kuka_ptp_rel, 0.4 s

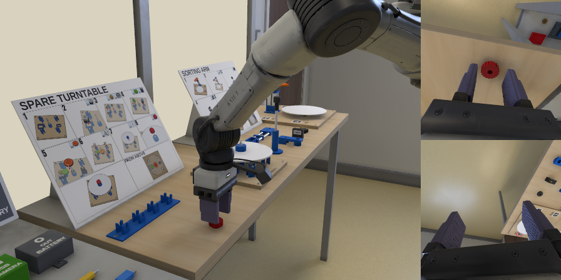R joints 115 -3 -94 63 -66 97 -113, 532 101 1175, 0 0 -100, 0 100 0, 94. L joints 66 138 -116 107 97 -46 27, -33 677 837, 0 0 -100, -90 43 0, 43. Torso joints 286. Base. Camera -776 643 1217, 96 6 -29, 6 -100 -1

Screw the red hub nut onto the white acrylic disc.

L: PTP_REL {A1 1.86, A2 -1.66, A3 -2.82, A4 -1.34, A5 -1.47, A6 1.43, A7 0.86}
